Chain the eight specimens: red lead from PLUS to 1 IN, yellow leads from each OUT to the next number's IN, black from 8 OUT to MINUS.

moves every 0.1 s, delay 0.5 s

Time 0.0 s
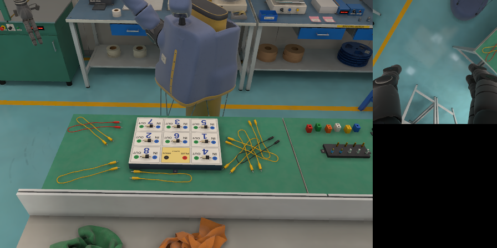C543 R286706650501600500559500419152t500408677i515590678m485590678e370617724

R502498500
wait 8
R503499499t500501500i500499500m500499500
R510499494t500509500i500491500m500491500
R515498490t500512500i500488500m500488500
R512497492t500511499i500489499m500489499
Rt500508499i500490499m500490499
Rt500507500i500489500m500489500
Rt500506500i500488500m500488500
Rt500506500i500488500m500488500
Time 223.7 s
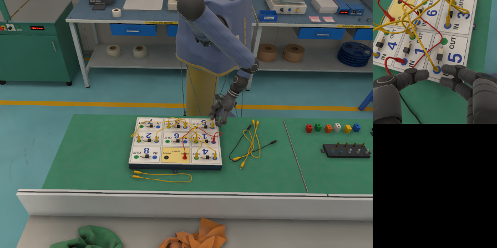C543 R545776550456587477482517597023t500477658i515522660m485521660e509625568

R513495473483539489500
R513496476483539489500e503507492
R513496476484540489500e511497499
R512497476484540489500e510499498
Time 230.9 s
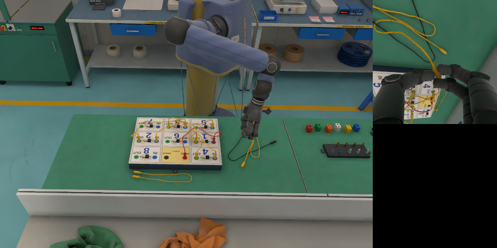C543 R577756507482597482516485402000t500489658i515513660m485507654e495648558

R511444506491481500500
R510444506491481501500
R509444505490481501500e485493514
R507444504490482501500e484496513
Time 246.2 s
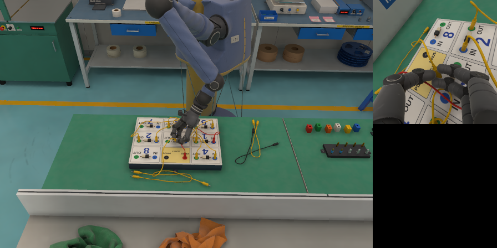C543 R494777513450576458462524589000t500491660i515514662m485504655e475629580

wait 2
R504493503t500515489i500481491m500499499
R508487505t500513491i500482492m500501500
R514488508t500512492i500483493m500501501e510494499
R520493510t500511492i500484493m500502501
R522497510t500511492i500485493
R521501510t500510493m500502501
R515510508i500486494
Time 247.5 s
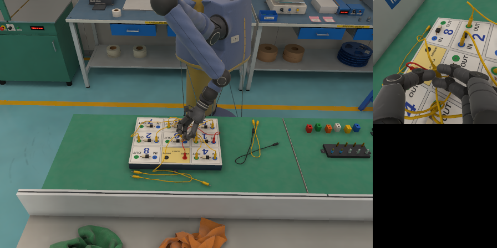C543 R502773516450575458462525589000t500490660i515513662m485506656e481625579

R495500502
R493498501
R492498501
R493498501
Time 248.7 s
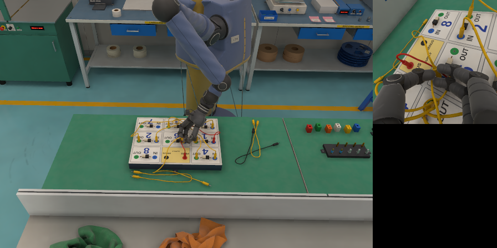C543 R503781518450576458462524589000t500490661i515513663m485507657e482630575

R501503503
R502502503
R502501503
R502500504
R502500504
R503499505
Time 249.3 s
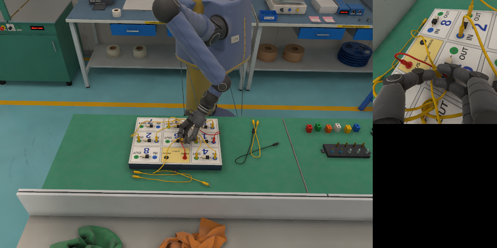C543 R503782519450576458462524589000t500490661i515513663m485506657e482631574

R504499505
R504499506
R503498506
R504499507
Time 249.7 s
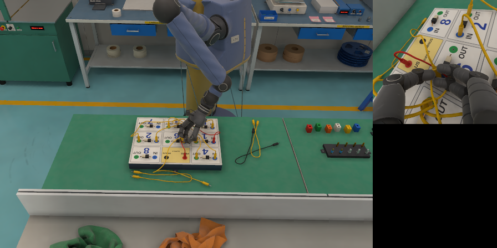C543 R503782519450575458462525589000t500489661i515513663m485507657e483631573

R504499507
R504499506
hold
hold
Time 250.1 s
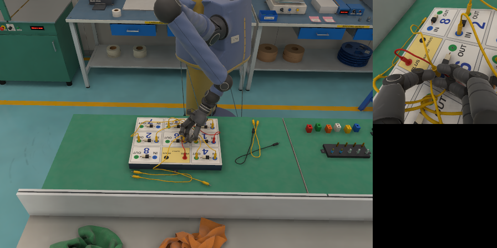C543 R505782520450575458462525589000t500489661i515513663m485507657e484631573

hold
hold
R501499502503500496500t500513491i500484491m500499499
R500500502506500493500t500519486i500479488m500495496
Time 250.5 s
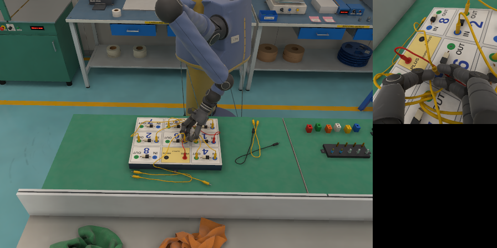C543 R506782522449575458462525589000t500489661i515513664m485507657e486630573

R499501503507500491500t500523482i500476485m500491494e463505518
R501503503508500489500i500475485
R501504502508500490500
R501504501508500491500t500524482m500496498
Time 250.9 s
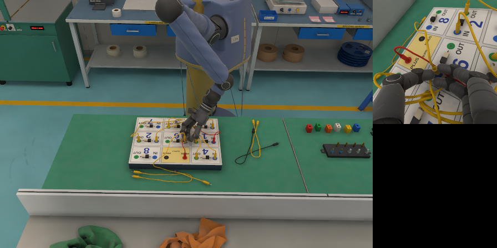C543 R506782522451577459463524590000t500489661i515514664m485507657e483630574

R501507502
R501509502
R501509502501500499500
R500509501
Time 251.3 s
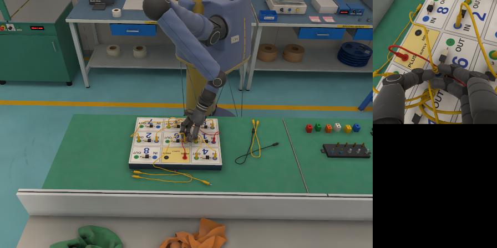C543 R506783522462587468466519592000t500489661i515514664m485501654e468631582

R499507502
hold
hold
R499503502t500520485i500477487m500499500
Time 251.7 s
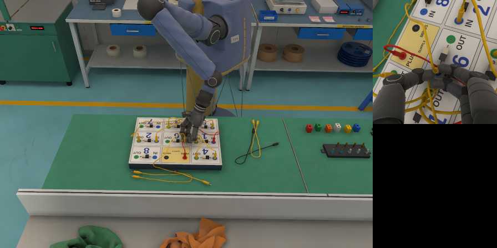C543 R506784522465589471466517593000t500490661i515515664m485500653e465633584

R499499502t500507492i500488491m500508503
R499497503t500492499i500502496m500517506
R499496503t500487499i500507497m500517506
R499495503t500486500i500508498m500519505
R500496503m500515503
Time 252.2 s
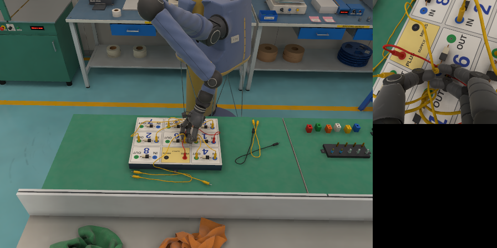C543 R506784522465589472466516593000t500490660i515515664m485500653e465634583

Rt500497500i500502500m500511502
Rt500501500m500507501
Rm500503501
hold
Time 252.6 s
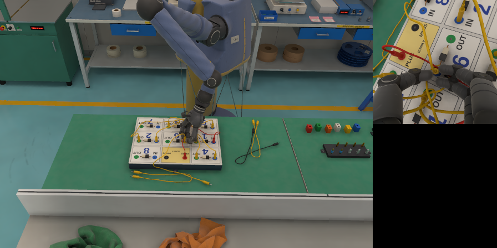C543 R506784522466590472467516593017t500479659i515520660m485517659e464633585

R501497502m500499500
R503489504m500498500
R506478507t500501499i500498499m500498498
R507462507500500499500t500504498i500496499m500496498
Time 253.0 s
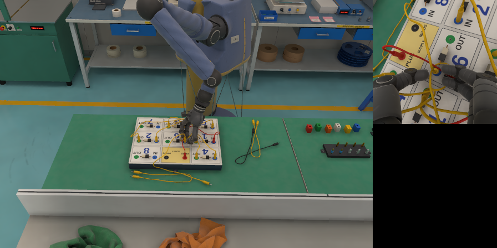C543 R506784522466590472467516593026t500477659i515522660m485527661e464633585

R507450503499502498500t500507497i500494498m500494497
R509453489499507494500t500499500i500500501m500499500e495483521
R512464472499511490500t500496502i500503501m500499501e493497509
R513479458498515487500e490513495
R515491453498517485500t500498501m500500501e489523486
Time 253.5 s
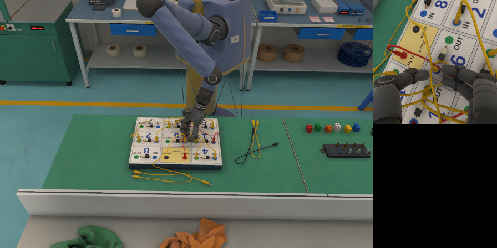C543 R507779523466590472467516593024t500477659i515522660m485525661e465630587

R515496454499518484500
R515497456499519483500
R515497457500520483500
R514498458501520484500
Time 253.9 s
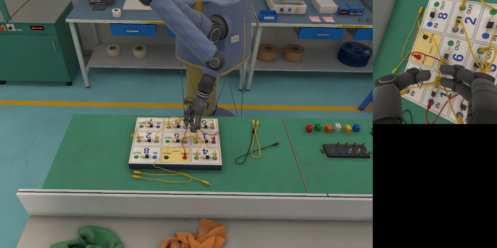C543 R511760518472592473477520595019t500479658i515520660m485522659e463622596

R514499458501520484500
R515502458502520484500
R513512461503519485500
R512525465504519486500
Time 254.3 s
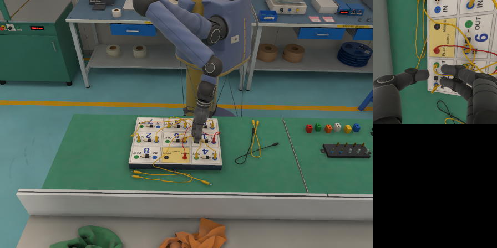C543 R518759497488597479510523597022t500477659i515522660m485522660e459632589

R509538475504517487500
R505546485504515488500
R502545491503511491500
R502540495501506495500
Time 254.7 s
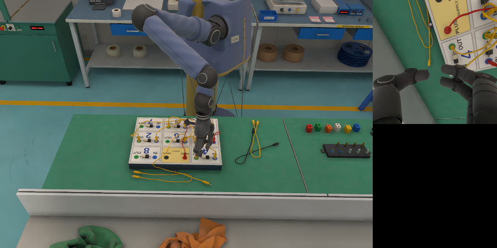C543 R526759478506598484544512589022t500477659i515522660m485522660e458646579

R502528499500503498500
R502517501
R500506502
hold
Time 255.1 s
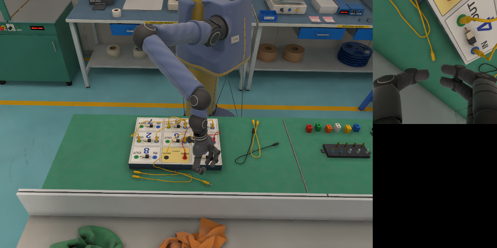C543 R530775465521597488567495574022t500477659i515522660m485522660e457665570

R500498502
hold
R500499502
R499502502
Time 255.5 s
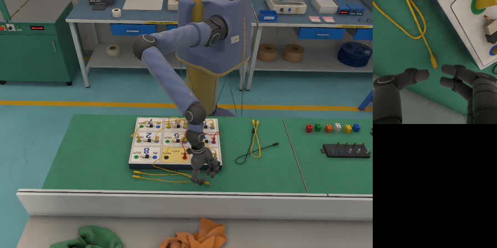C543 R531789463525596489571490569022t500477659i515522660m485522660e457674567

R499505502499500500500
R499509502
R499512502499501500500
R499512502
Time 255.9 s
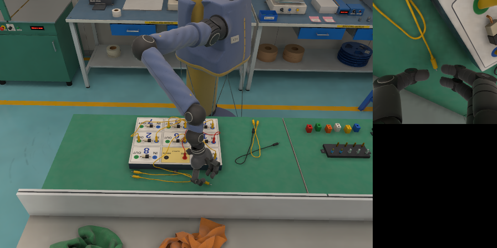C543 R530789463525596488571490570022t500477659i515522660m485522660e457674567

R499510502
R500506502
R500503501
R500501501
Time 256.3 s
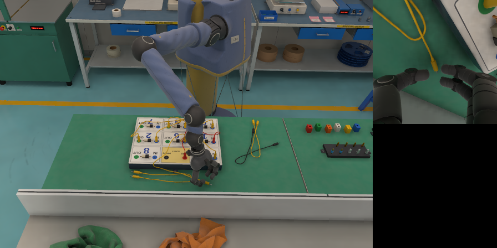C543 R530792464525596488571491570022t500477659i515522660m485522660e456676567

R500499502
hold
Rt500506500i500496500m500495500
hold
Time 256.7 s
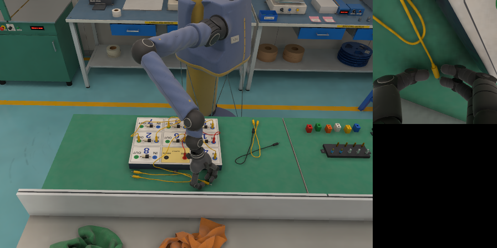C543 R530798464525596487572491569022t500477659i515522660m485522660e456679567

Ri500496501m500495500
Rt500503500i500496501m500495500
Rt500502500i500496501m500495500
Rt500503500i500495500m500495500
Rt500501500i500495500m500498500
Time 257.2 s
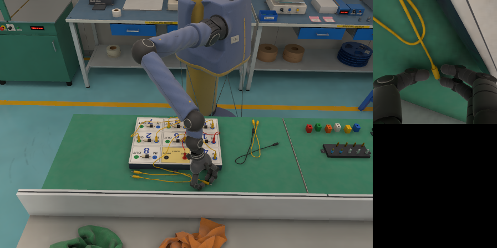C543 R530798464525596487572491569020t500478659i515521660m485521660e456679566

Rt500498500i500495501m500500499
Rt500501499i500500499m500498499
Rt500504497i500499499m500496498
Rt500508496i500498498m500494497
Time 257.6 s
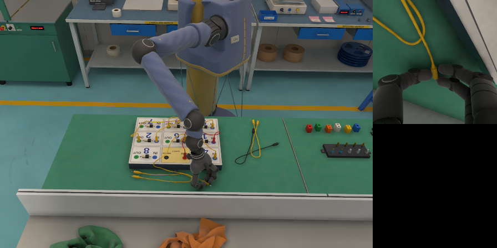C543 R530798464525596487572491569009t500484659i515516660m485515660e456679566

Rt500506497m500495498
Rt500506497i500496499m500494498
hold
Rt500505498i500497499m500495498
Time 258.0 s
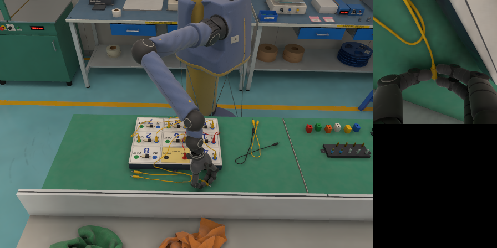C543 R530798464525596487572491569007t500483659i515512660m485513660e456679566

Rt500506497m500495497
Rm500494497
R500494502t500509495i500494497m500492496
R500485502
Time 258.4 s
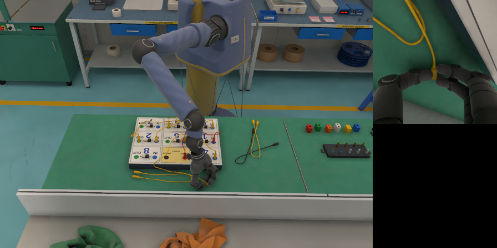C543 R530798464525596487572491569006t500484658i515513659m485513660e456679566

R501469503501502499500t500510494i500493497m500490495
R501452506504507498500t500511494
R500442509507513496500i500493497
R500439510510518495500t500512493m500489494
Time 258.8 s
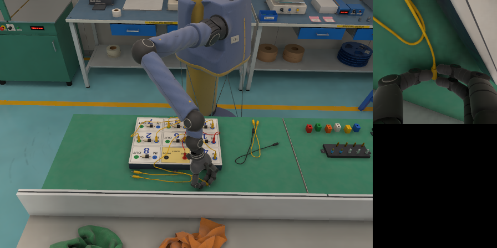C543 R530798464525596487572491569006t500484658i515513659m485513660e456679566

R499448515512521495500i500492496e499493503
R500461522512520495500t500513492m500488493e492507504
R500472528512519495500
R500480529512517496500i500491496m500487493e489508507
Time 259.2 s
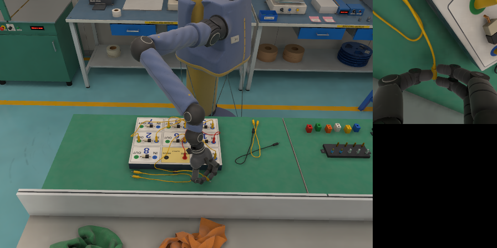C543 R530783465526596489576487563005t500485659i515512659m485513660e454674570

R500488530511516497500t500514491i500491495e491500508
R501493529510515498500e491494510
R500494530510515497500e490491512
R500496535513517497500t500515490i500490495m500486492e488488516
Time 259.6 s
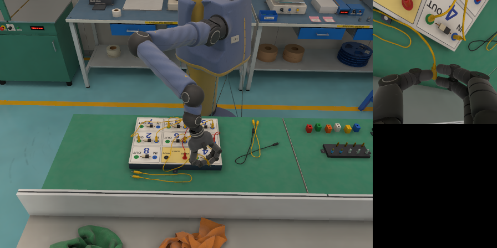C543 R530765471531595494589474538005t500485659i515512659m485513660e450674572

R500498541515521497500e487483520
R501499545518524497500e487477524
R500498549520526497500e488474526
R500499551521527498500e489473528
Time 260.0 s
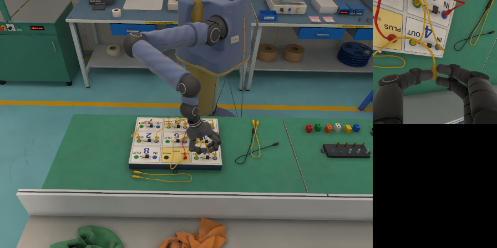C543 R531759483535594500593465510005t500485659i515511660m485513660e444675578

R501499552522527499500e490472529
R501499552522526499500e488483527
R501498552522525500500e482498526
R501499552522523500500
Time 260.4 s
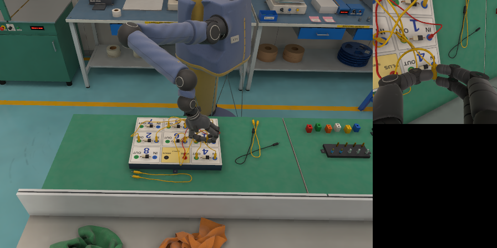C543 R531758500540591509589463473005t500485659i515511660m485513660e438667588

R501501554522522501500
R501507553521520502500t500516489i500488493m500485492
R501518550519518502500
R501529540516515502500
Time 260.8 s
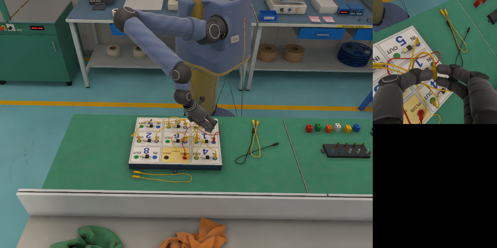C543 R532759523547586519568478430005t500485659i515511660m485513660e432655602

R500535522512511502500
R499533507508506501500
R499524501t500516490i500489494m500486493
R500512501t500514491i500490495m500487493
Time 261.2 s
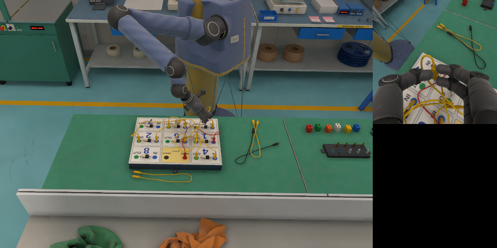C543 R532760546554580528539506408005t500485659i515511660m485513660e422660614

R500504502t500513492i500491495m500488494
Rt500512493i500492496
hold
hold
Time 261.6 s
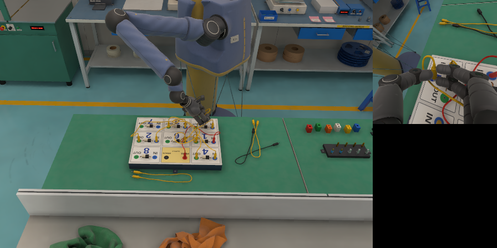C543 R532774557557575533522524406005t500485659i515511659m485512661e419666616

hold
hold
hold
Rt500514491i500490494m500487493
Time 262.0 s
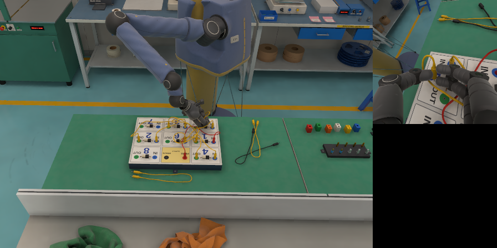C543 R532778557557575533522525406005t500485659i515511660m485512661e419667614

Rt500516490i500489494m500486492
hold
hold
hold
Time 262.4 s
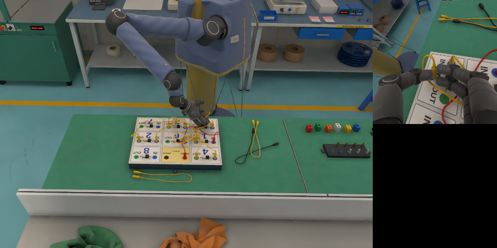C543 R532778557557575533522525406005t500485659i515511660m485512661e419667614

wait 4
Rt500514492i500490495m500487494
Rt500512493i500492496m500489494
Rt500510494m500490495
Ri500493497
